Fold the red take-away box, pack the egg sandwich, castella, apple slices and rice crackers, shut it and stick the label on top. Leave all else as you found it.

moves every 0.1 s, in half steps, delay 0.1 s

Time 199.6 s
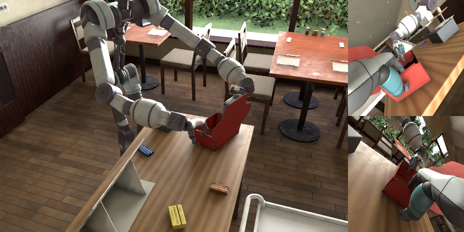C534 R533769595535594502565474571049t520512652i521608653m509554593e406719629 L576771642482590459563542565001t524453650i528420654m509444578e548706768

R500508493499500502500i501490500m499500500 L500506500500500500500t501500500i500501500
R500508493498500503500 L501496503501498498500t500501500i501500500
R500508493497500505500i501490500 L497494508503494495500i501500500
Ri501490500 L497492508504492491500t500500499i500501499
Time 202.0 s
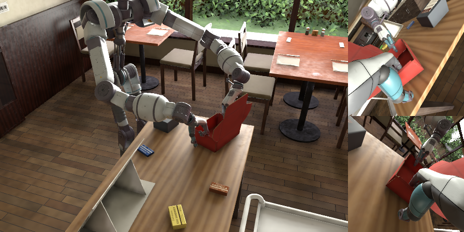C534 R531768590519597484568499574052t521512652i520615652m509554594e407713624 L582768648518597483567501574044t521481653i519388654m509446593e557693777

R492506490i503477500 Li503529499
Ri503475500 Li503531498
Ri503473500 L512508511i504532498
Ri503471499 Li504533497
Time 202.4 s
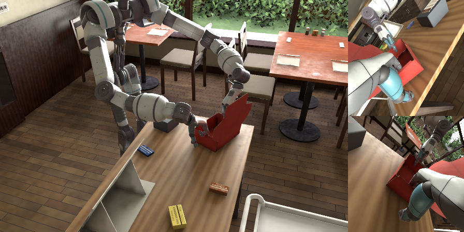C534 R531768590519597484568499574052t519512652i521614653m509554593e407713624 L582768648518597483567501574043t521481653i519390654m509446593e558693777

Ri503469498 Li504534497
Ri503468498 Li505534496
Ri503467497 Li505535496
Ri503466497m499500500 Li505536495
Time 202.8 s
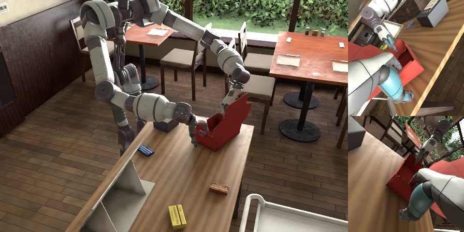C534 R532768590519597484568498574051t519512652i521612653m509554592e407713624 L582768648517597483567501574041t522481653i520394654m509446593e557693777

Ri503464496 Li505536495
Ri504463496m499500501 Li505537494
Ri504463496 Li505537494
R487506484498502503500i504462495m500501501 Li505538493
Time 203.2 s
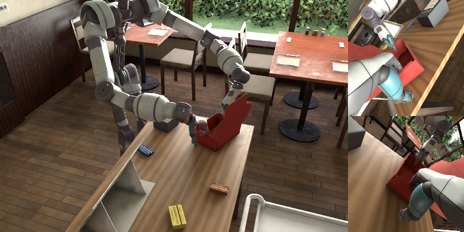C534 R532768591519597485568498574050t519512652i521610653m508554592e407713624 L582768648517597483567501574040t522481653i521396654m509446593e557693777

Ri504461495
Ri504461494 Li506538493
Ri504460494m501501502 Li506538493
Ri505460493 Li506539493
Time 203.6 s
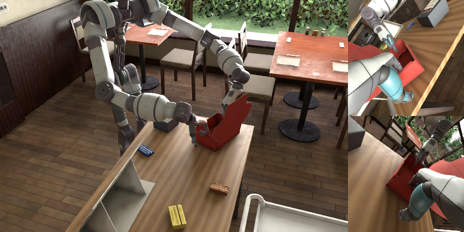C534 R532768591519597485568499574049t519512652i521608653m508554592e407713624 L582768647517597483567501574039t522481653i521397654m509446593e557693777

Ri505459493
Rm500500502 Li504538492
hold
hold
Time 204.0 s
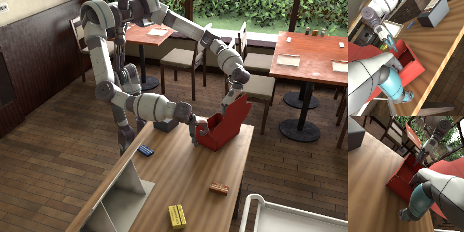C534 R532768591519597484568499574048t519512652i521607653m509554593e407713625 L581768647517597482567501574039t522481653i522398655m509446593e557693777

L518514517
L518524517e501498503
R486502481494502505500m499501501 L518532517504498498500
R486500481490502510500 L519538518508498496500i505536493
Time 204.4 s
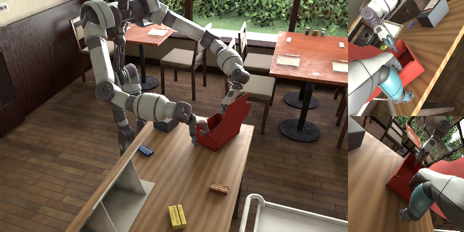C534 R532768591519597484568499574048t519512652i521607653m509554593e407713625 L581768647517597482567502574038t521481653i521400654m509446593e557693777

R488500479488502514500 L521546519
R487498477487502513500 L521550519509500494500i505534494
R485498475487502513500 L520558521512498494500m499500501
R484500474487502513500 L521564522515498493500
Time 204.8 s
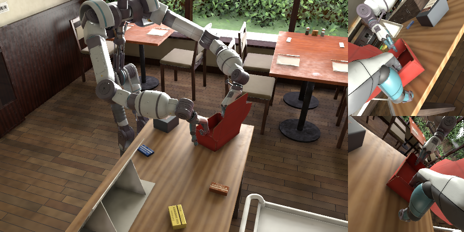C534 R532767591513597478568508573049t519512652i520607653m508555594e409711624 L581769647518597481568502574037t521481653i521401654m509446592e557693776

R486500471488502514500 L523568523516498491500i505533495m499500502
R486500471488502514500m500499500
R485500468i506459493 L525570527
R506508495504500498500m501499499 L506508495502500501500t500502500i504531495m499500503
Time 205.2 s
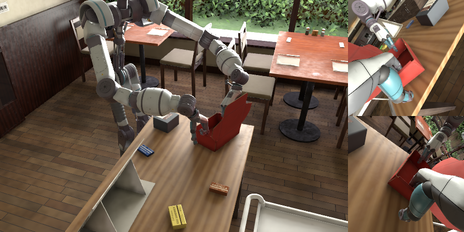C534 R531767591506596471567517572049t519512652i520608653m508555594e410709623 L581769647519596481567501574037t521481653i521401654m509446592e556693775

hold
hold
Ri505474494m500501503 Li503522496
R491500484i504476494 Li503520496
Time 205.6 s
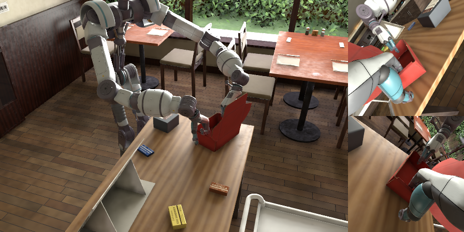C534 R533768592508596474567514573041t519512652i522594653m509553590e410711624 L580769645516596479568504573035t521482653i522408654m508446593e556695776

Ri503477495m499502503 Li503519497
Rt501500500i502479495 Li502518497
Ri502480496m499502503 Li501517497
Ri502482496m500501503 Li501516497m501500499
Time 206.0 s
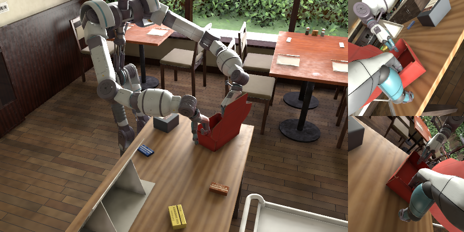C534 R533767592508596473567514573042t519512652i523595653m508554591e410711624 L580769645518597481568502573036t521483653i523407655m508446594e556694775

R489504488498500503500t501500500i502483497m500501503 L511516512504498498500t500498500
R481500478493502507500i501484497m500501503 L517542524513498492500t500499500i502515497
R474496467488502511500i501485497 L525566534519498486500i502515497e498494489
R475500466490502510500t501500500i501483497 L527572538520496489500i502515498
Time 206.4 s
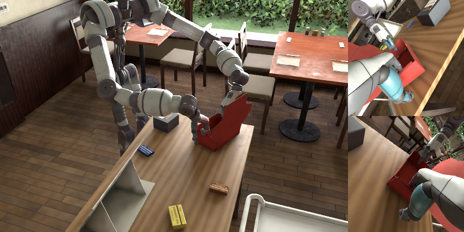C534 R532767591507596471567517572044t520512652i522599653m508555594e410710623 L581769645520596482568500574037t522482653i522404654m509445593e557693775

R482510470 L527574535m499501500
Ri503472498m500499500 L523576530m499502500
Ri503469498 L523574530i502518499
R509502497500500500500i504468497m500498499 L508508496502500501500t500501500i502516499
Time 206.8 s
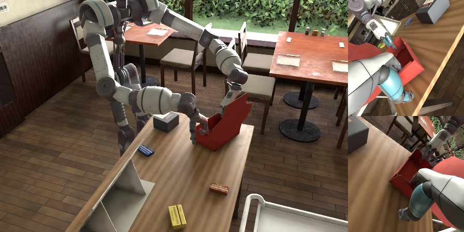C534 R529766589504595468567521571051t521513652i520611653m508556595e410708623 L581769646522596485567496574040t521482653i521401654m509443593e556691774

Ri504467497 Lm499504500
Ri504469496m500499499 Lm499504499
Ri503477496 L514508505i502511499
Ri503478496 Li501511499m500502500
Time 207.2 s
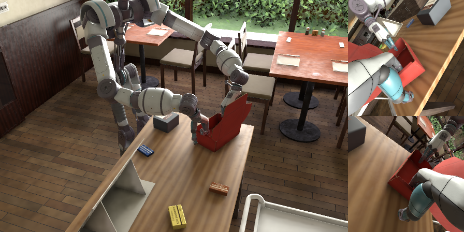C534 R532767591505595469567520572043t521513652i522599653m508553593e410709623 L581769645520597483567499574037t521482653i522404655m508446593e557693774

Rt499500500i503480497m500501501 Li501511499
Rt499500500i502481497 Li501512499
Rt501500500i502482497 Li501512499m500499500
Rt501500500i502483497m500501502
